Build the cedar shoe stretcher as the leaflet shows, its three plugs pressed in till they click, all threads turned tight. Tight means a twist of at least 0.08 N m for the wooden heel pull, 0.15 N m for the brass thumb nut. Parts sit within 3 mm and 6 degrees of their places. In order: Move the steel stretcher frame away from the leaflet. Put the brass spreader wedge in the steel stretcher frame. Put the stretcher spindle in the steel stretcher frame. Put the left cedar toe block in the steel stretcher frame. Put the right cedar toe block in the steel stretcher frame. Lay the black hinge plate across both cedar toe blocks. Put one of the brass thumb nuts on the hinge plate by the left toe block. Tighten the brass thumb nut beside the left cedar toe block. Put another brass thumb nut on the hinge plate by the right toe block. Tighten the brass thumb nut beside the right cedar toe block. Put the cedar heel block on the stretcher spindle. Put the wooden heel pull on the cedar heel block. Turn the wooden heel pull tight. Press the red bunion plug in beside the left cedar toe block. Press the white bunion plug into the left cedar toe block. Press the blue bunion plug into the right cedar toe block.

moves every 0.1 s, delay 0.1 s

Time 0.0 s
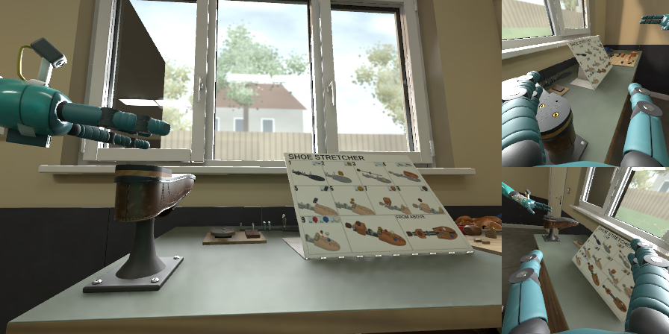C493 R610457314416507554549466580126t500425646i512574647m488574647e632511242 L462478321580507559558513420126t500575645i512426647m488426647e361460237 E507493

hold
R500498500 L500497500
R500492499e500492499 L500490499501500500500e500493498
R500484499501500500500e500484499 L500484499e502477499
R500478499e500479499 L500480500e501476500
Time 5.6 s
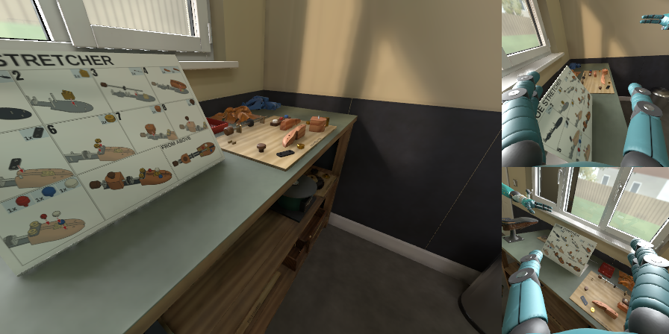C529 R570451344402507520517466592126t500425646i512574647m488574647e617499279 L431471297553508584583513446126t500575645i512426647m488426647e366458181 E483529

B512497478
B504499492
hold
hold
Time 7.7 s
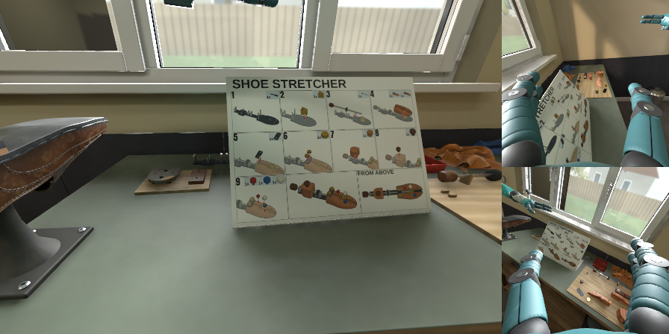C524 R637450242454507589582466545126t500425646i512574647m488574647e616498166 L512470321599507511510513401126t500575645i512426647m488426647e381458299 E538524

hold
hold
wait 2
L498493506498499502500t500495500i500505500m500505500e498524502
L498486509496498503500t500488500i500512500m500512500e499532504
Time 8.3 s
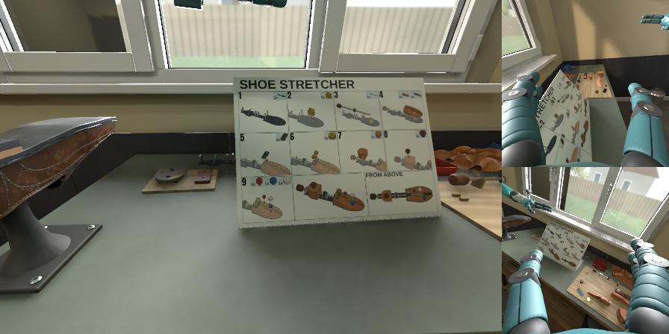C525 R635452238457507590583466543126t500425646i512574647m488574647e612500162 L512472320599508509508512401126t500575645i512426647m488426647e381464301 E539524

L496484513491498506500t500488500i500512500m500512500e503514503
L494485519485496511500t500490500i500511500m500511500
L492490523482493514500t500493500i500511500m500511500
L491493526482491514500t500495500i500511500m500511500
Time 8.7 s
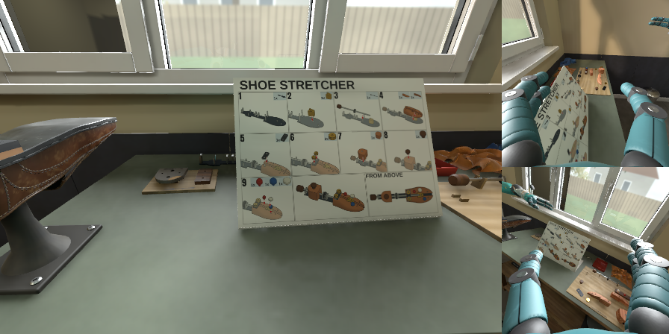C525 R635452238457507590583466543126t500425646i512574647m488574647e611500162 L510466327597522511512497401103t500561646i512441647m488441647e382463303 E539524

L490495526482490513500t500495500i500511500m500511500
L489498526483489513500t500494500i500511500m500511500
L487501526484487513500t500492500i500511500m500511500
L486503527484486513500t500492500i500511500m500511500
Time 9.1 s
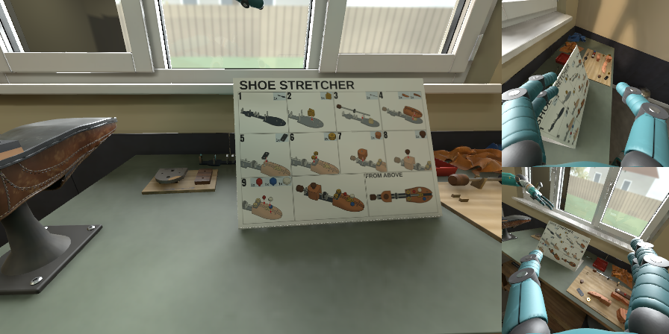C525 R635452238457507590584466543126t500425646i512574647m488574647e611500162 L505466339588545517530475408083t500554646i512454647m488454647e386453304 E539524

L486506527485485513500t500491500i500511500m500511500
L485508526486484512500t500491500i500505500m500505500
L484510526487483512500t500491500i500505500m500505500
L483513526488482512500t500491500
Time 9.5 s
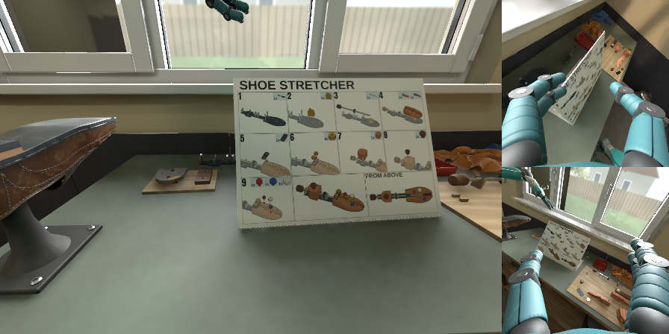C525 R635452238457507590583466543126t500425646i512574647m488574647e611500162 L498469351573565523555464425062t500544646i512464647m488464647e391442304 E539524

L482516525489481511500t500498499i500504499m500504499
L482519524491481510500t500486497i500512497m500512497e514486502
L481523524492480511500t500497500i500502500m500502500e515487503
L480526523493480510500t500488498i500507499m500507499e516487503
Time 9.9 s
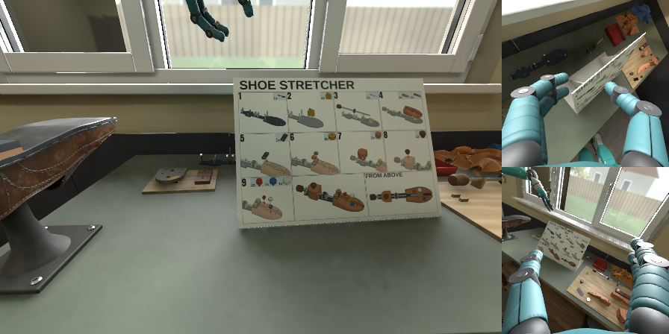C525 R635453238457507590584466543126t500425646i512574647m488574647e612501162 L490477362553580529580465450044t500533645i512472645m488472645e397435305 E539524

L481529521495480509500t500502501i500494501m500494501e515486502
L481535520496480509500
L482540518497482508500
L483546517498483507500
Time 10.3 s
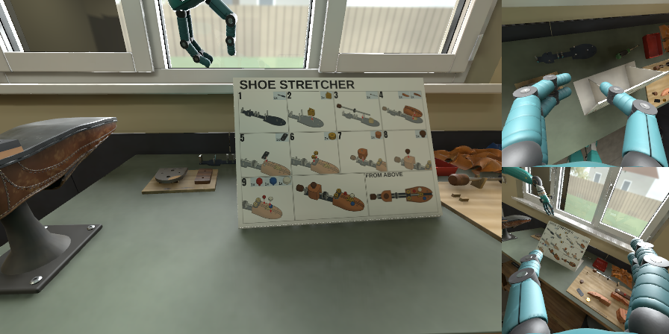C525 R635452238457507590583466543126t500425646i512574647m488574647e612500162 L481491371532588534594474479047t500533645i512469646m488469646e405430307 E539524

L486550514499486506500e521498509
L489553510499489505500e522502511
L492549507500493502500
L496540504
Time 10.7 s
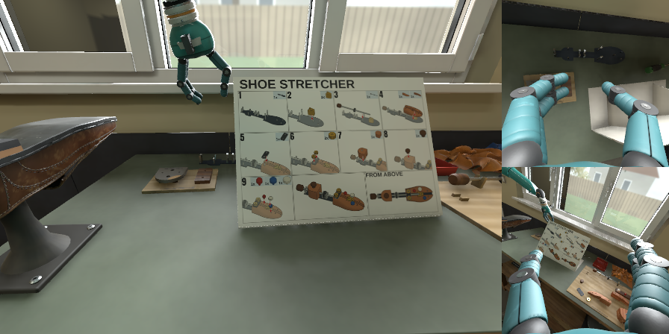C525 R635452238457507590584466543126t500425646i512574647m488574647e612500162 L475513377517591537598482499049t500534645i512467646m488467646e414430311 E539524

L498530501500500500500
L499521500
L500511500
L500504500
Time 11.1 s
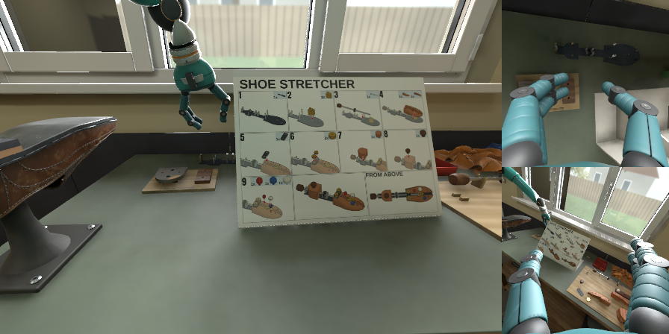C525 R635452238457507590583466543126t500425646i512574647m488574647e612500162 L474525377516591537598483500049t500534645i512467646m488467646e418431313 E539524

hold
hold
hold
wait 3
L502506505t500498500i500501500m500501500
